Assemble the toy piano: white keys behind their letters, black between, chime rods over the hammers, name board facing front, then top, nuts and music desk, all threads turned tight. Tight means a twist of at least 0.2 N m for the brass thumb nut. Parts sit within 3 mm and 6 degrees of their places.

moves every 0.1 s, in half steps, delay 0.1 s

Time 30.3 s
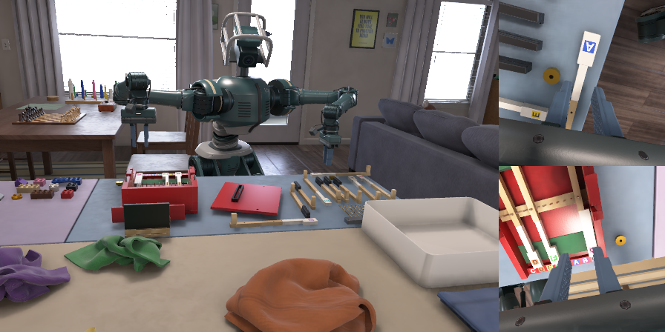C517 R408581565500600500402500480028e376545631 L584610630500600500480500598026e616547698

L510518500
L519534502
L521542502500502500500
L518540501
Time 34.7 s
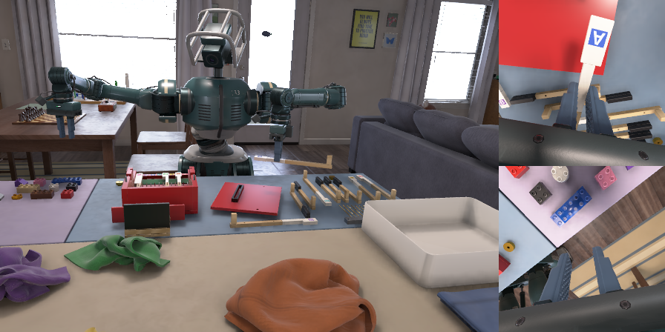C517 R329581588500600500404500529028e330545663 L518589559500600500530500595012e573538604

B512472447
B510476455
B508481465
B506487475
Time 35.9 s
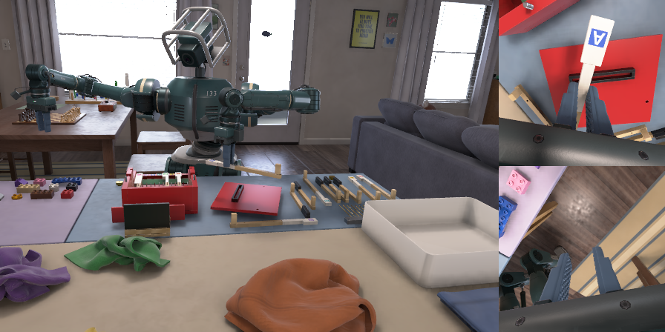C517 R305581606500600500411500546028e320545677 L484589544500600500549500587012e550538580

L417484526500530500500
L394496533500538500500
L381504537500544500500
L379504538500544500500
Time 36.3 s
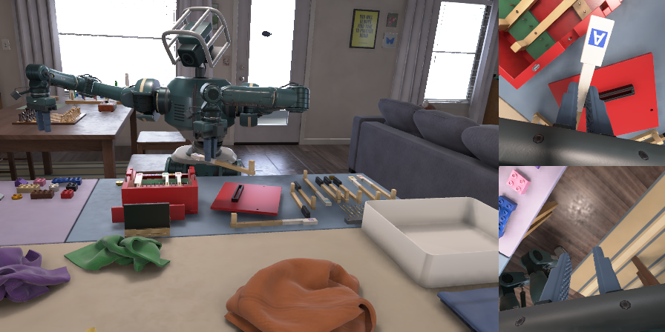C517 R304581606500600500411500546028e320545677 L464587550500600500569500572012e536536572

L379504538500544500500e398492467
L381506537500544500500e397492475
L379506540500544500500
L381506537500542500500
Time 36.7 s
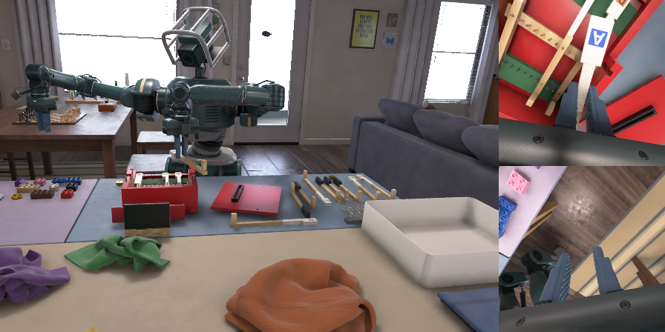C517 R304581606500600500411500546028e320545677 L439588558500600500589500547012e514535567

L390518533498540502500
L406534530498534502500
L433550521500524500500
L458558512500516500500
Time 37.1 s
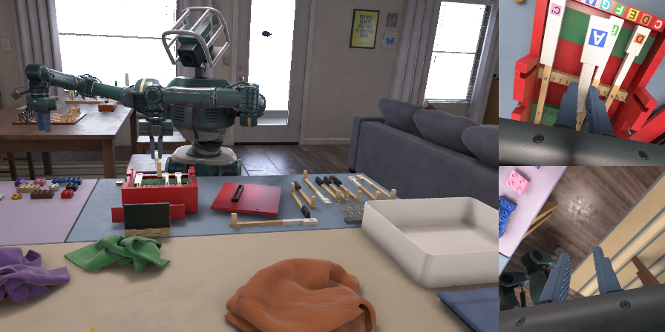C517 R304581606500600500411500546028e320545677 L419594565500600500597500524012e494538566

L480560504
L492556502
L498534500
hold
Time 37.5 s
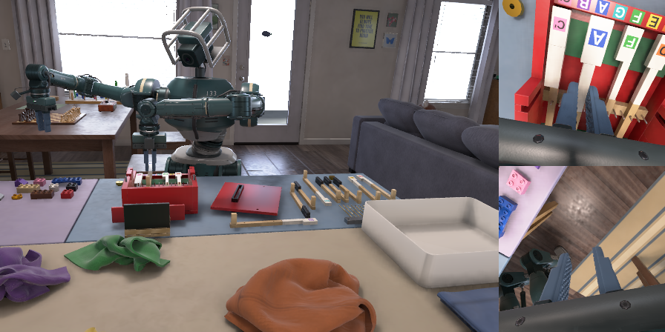C517 R304581606500600500411500546028e320545677 L416605566500600500598500520012e492544566

hold
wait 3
L502500498
hold
hold
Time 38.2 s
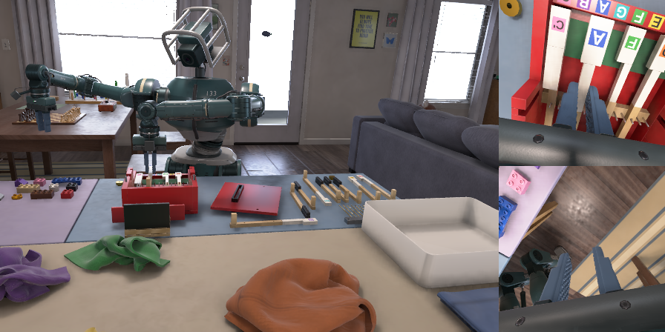C517 R304581606500600500411500546028e320545677 L416605565500600500598500521012e492544566

hold
L501508504500502500500
L501518506
L501524506
L500522502
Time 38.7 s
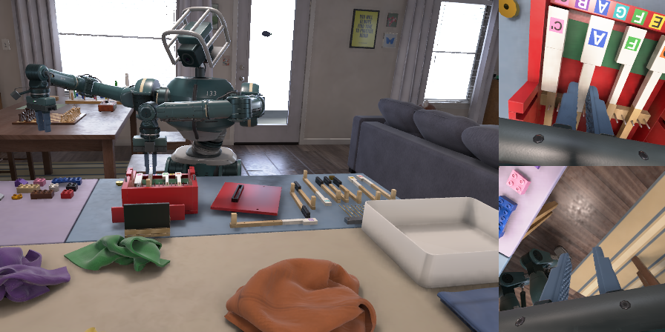C517 R304581606500600500411500546028e320545677 L417608566500600500598500520012e492546566

L500520500
L500520500
L500522500
L500520500
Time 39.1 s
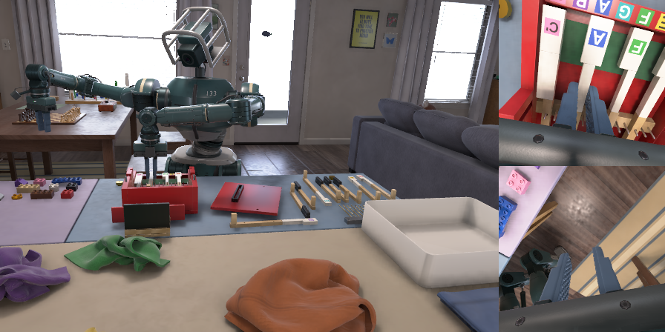C517 R304581606500600500411500546028e320545677 L417612566500600500598500520012e492548566

L500512500
hold
L500500500
hold
L500500500500500500510
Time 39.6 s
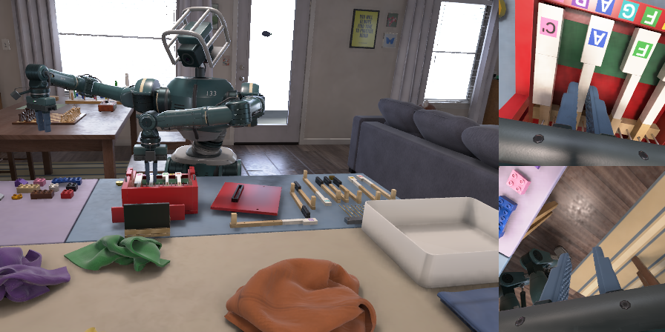C517 R304581606500600500411500546028e320545677 L417614566500600500598500520012e492549566

L500500500500500500506
hold
hold
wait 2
L502468498500498500500
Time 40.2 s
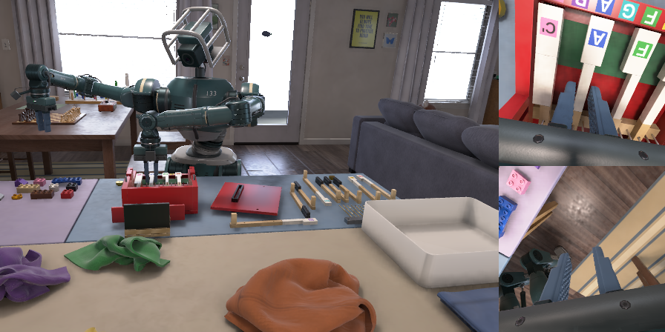C517 R304581606500600500411500546028e320545677 L417614566500600500598500520018e492549566

L509432496500496500500
L530408488500488500500
L554404475500480500509
L584426461500468500500
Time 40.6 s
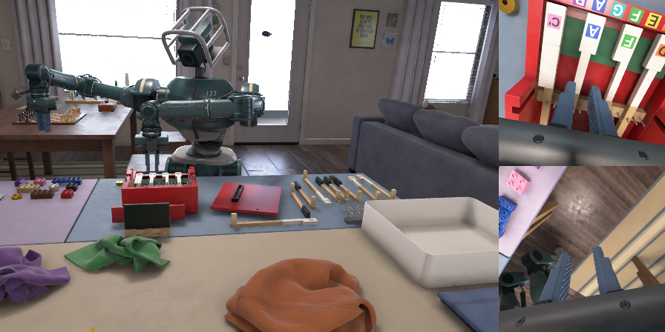C517 R304581606500600500411500546028e320545677 L422598563500600500596500528019e498540566

L605454451500460500500
L616478447502456500500
L618490445502454500500e605490516
L620496446500454498500
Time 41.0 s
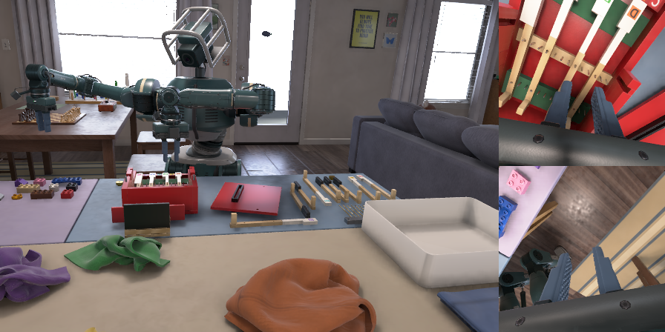C517 R305581606500600500411500546028e320545677 L442591554499600500585501552027e520537567

L618494447500454498500
L620494446500454500500
L618496445500454500500
L618496445500454500500
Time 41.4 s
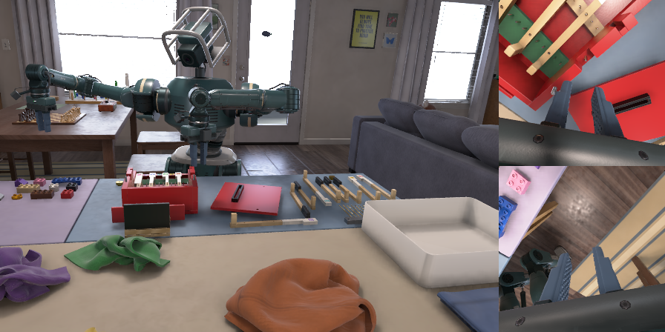C517 R304581606500600500411500546028e320545677 L467590542500600500563501577027e539537573

L618496445500454500500
L620494446500454500500
L620494446502454498500e547500534
L618494445500454498500e536498528
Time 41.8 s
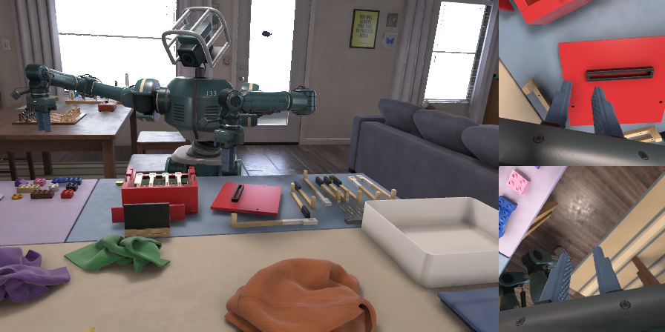C517 R305581606500600500411500546028e320545677 L492589531499600500534500594027e551539580

L618494445500454500500e529500523
L620498446500454500500
L616506447500456500500
L603528452500460498500
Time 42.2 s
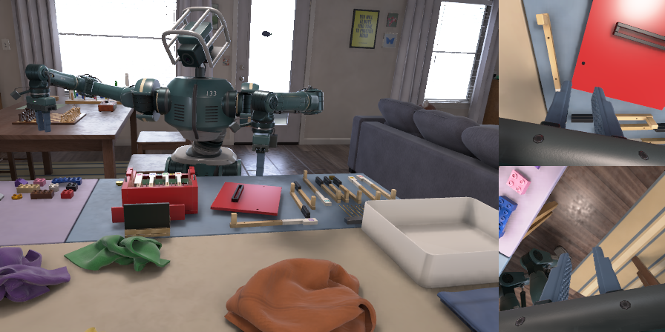C517 R305581606500600500411500546028e320545677 L517588519500600500501500600027e556539584

L584550459500468498500
L558570473500478498500
L535582483498486500500
L515580493
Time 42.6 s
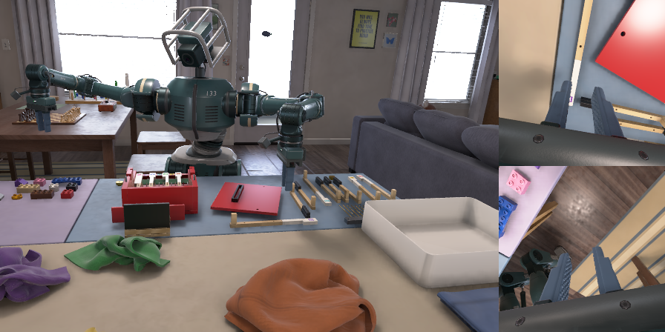C517 R305581606500600500411500546028e320545677 L533600512500600501480499598027e556546583

L506568497500498500500
L500540498
hold
hold
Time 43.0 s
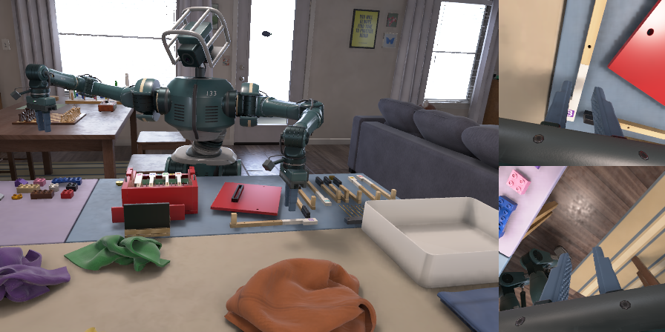C517 R304581606500600500411500546028e320545677 L534611511500600501478499598027e556549583

hold
hold
L504524501
L511548502
L511556502
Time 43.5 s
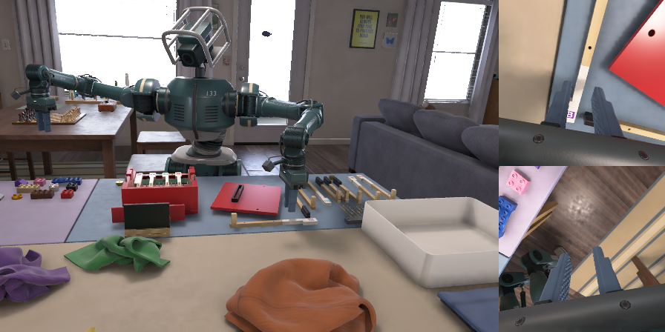C517 R304581606500600500411500546028e320545677 L534614511500600500478500598027e556551583

L504544501
L500524500
hold
hold
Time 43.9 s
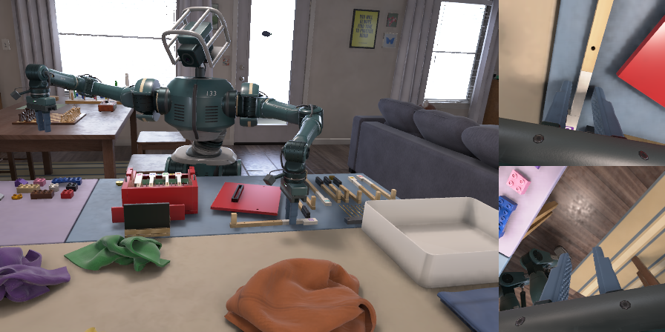C517 R304581606500600500411500546028e320545677 L535622511500600500478500598027e556554583

L498500500498500500473
hold
hold
hold
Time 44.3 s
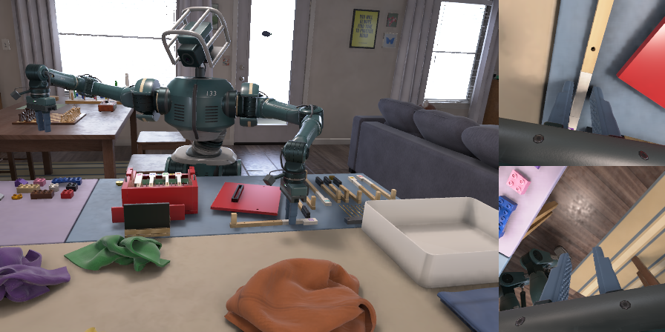C517 R304581606500600500411500546028e320545677 L535622511500600500478500598014e556554583

hold
hold
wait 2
L498466500
L493432503500498500500e502462502
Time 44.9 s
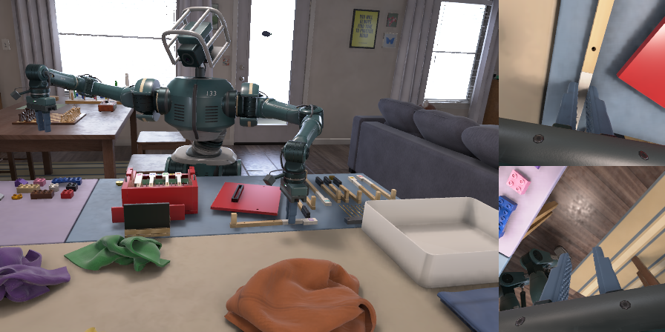C517 R304581606500600500411500546028e320545677 L535622512500600500478500598012e556553583

L472404512500490500500e505454507
L447398522500482500500e503452507
L421416534500472500500e498462502
L398440542502464500500
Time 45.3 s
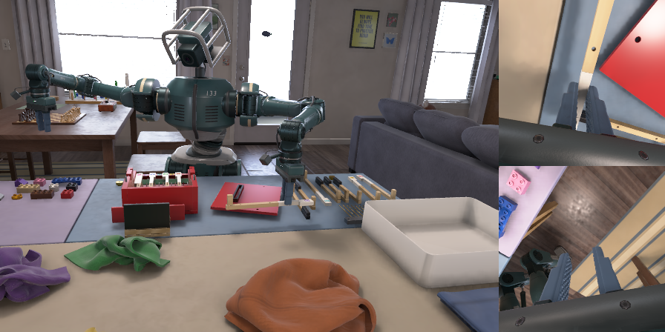C517 R305581606500600500411500546028e320545677 L528602514500600499470501595012e557544585

L385462547500460502500
L379472550500458502500
L380478552500456502500
L379480550500456502500
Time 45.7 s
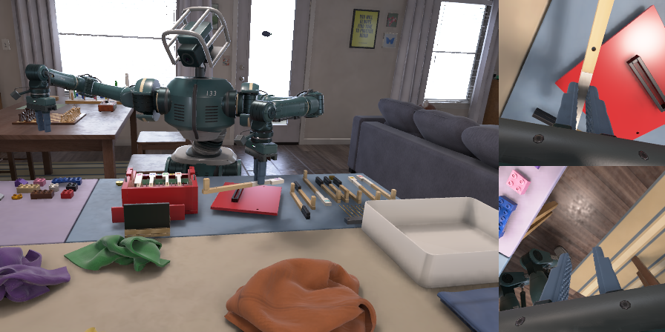C517 R305581606500600500411500546028e320545677 L501594526500600499441501580012e553540581

L379480550500456502500e454476472
L379480550500456502500e443470470
L379478550500456502500
L379478550500456502500
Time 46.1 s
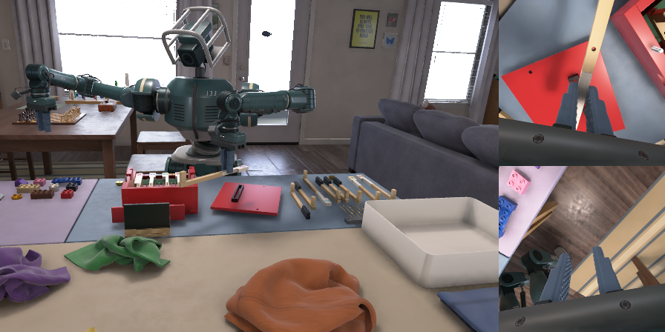C517 R304581606500600500411500546028e320545677 L479590535500600499421501561012e541534575

L379478550498456502500
L379478550498456502500
L379478550498456502500
L379478550500456502500
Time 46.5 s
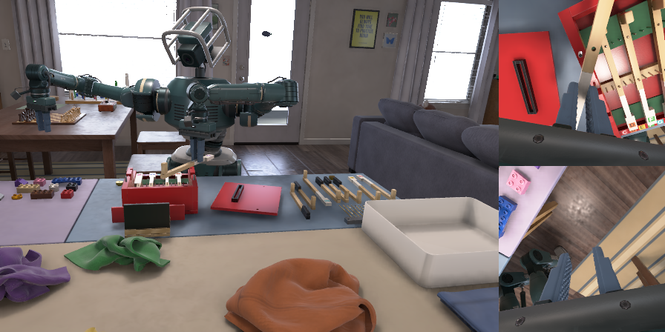C517 R305581606500600500411500546028e320545677 L451585547500600498405501530012e523529570

L379480550500456502500
L381480549500458502500e390472501
L383488549498458502500e390476509
L389504546498460500500e394490512
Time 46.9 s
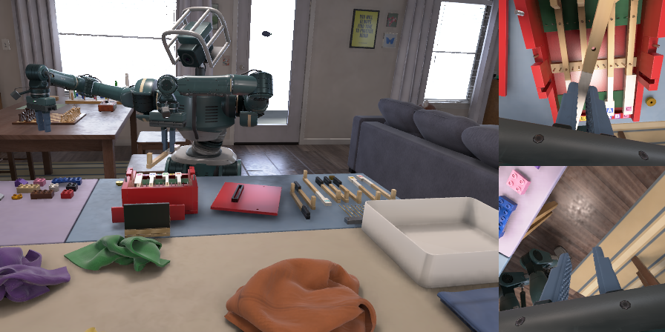C517 R304581606500600500411500546028e320545677 L429581556500600498400501504012e501524570

L410528538500466500500e412504511
L437546524500476502500
L464562513500486502500
L477570508500492502500
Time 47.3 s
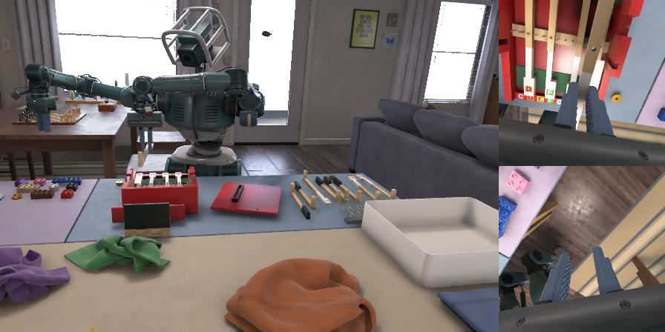C517 R304581606500600500411500546028e320545677 L412588564501600498402500482012e486527571

L491570504
L498560500
L500536500
hold
